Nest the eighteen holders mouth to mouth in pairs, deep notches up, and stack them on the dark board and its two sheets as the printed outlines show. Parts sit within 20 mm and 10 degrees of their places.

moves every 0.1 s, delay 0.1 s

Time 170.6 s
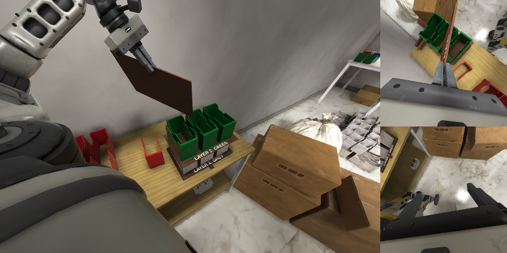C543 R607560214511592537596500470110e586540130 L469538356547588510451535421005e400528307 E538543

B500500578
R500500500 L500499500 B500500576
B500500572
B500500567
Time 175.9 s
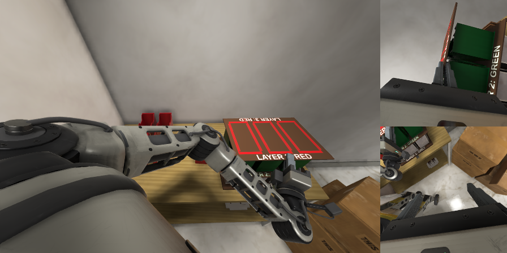C543 R606560214512592537595500470110e585541130 L586595308548500588499600501005e507568302 E538543

L500503500
L500502499500500500516
L500501500
hold
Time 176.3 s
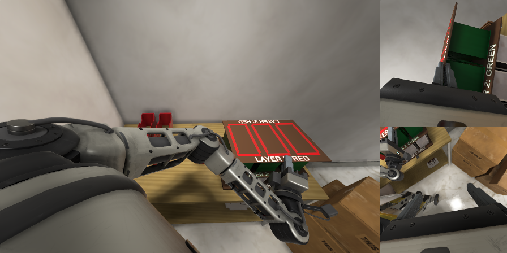C543 R606560214512592537595500470110e585541130 L586597308548500588499600500011e507570302 E538543

hold
hold
hold
L496500493e502498499
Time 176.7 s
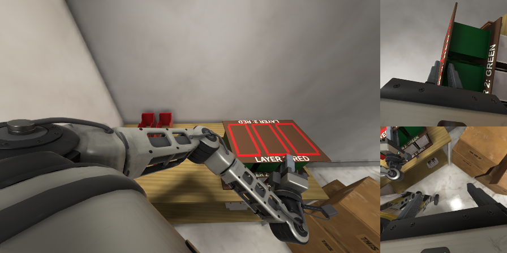C543 R606560214512592537595500470110e585541130 L586597308548500588499600501021e507570302 E538543

L493500486
L491500482
L490498482500500500496
L491486484
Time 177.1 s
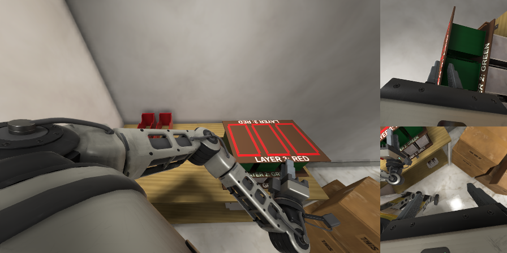C543 R606560214512592537595500470110e585541130 L583597302548500588499600501019e508570300 E538543

L490473489499500501500e495499507
L480469505497501505500e477505521
L467473522495501511500e458512531
L455484534492501516500e443516532
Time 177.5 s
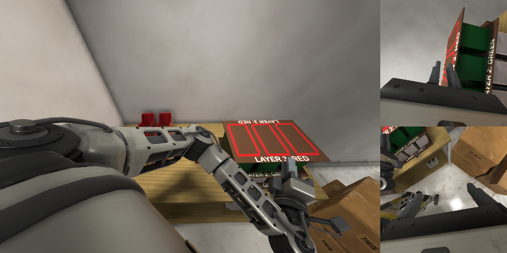C543 R606560214511592538596500470110e585541130 L573585303549508587491600496017e499572308 E538543

L449497539490501520500e439509532
L446503540490503520500
L446504539491504519500
L446505539491504518500
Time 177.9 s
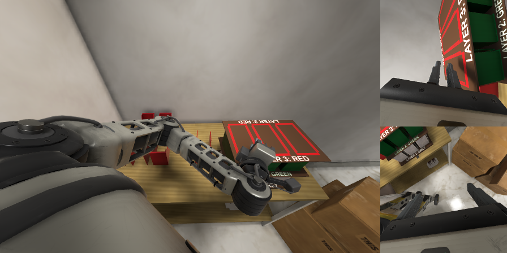C543 R606560214511592538596500470110e585541130 L554585317547532582466593484017e479573319 E538543

L446508538490504518500
L447512537490506518500e428467514
L447516537489507518500e427461506
L447519536488508518500e429459497
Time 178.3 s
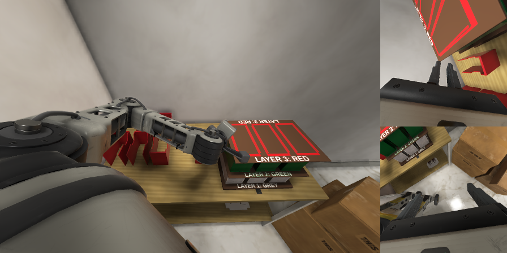C543 R606560214512592538596500470110e585541130 L528590335541558570438574475017e441558328 E538543

L447520535487509518500
L446521535487509518500
L446521535487509517500
L447521535487509517500
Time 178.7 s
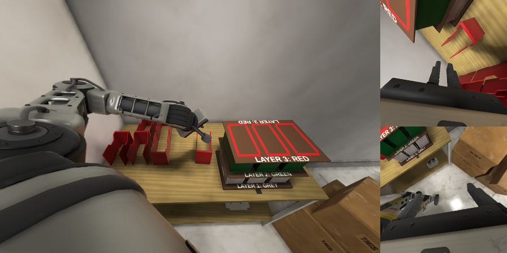C543 R606561214512592538596500470110e585541130 L508598349532577555420553473017e421546324 E538543

L447520534488510516500
L447520534488511514500
L447521534487511513500
L447520533486512513500
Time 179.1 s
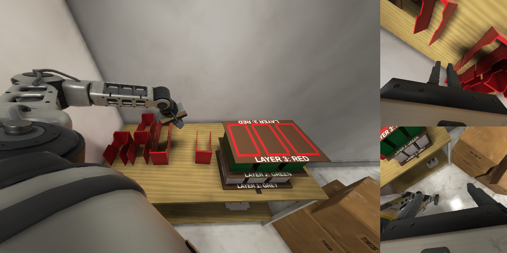C543 R606561214512592538595500470110e585541130 L482608366519593533406526479017e409538317 E538543

L447519533485513513500
L448519532484513512500
L451520531485513511500
L458520526488511509500
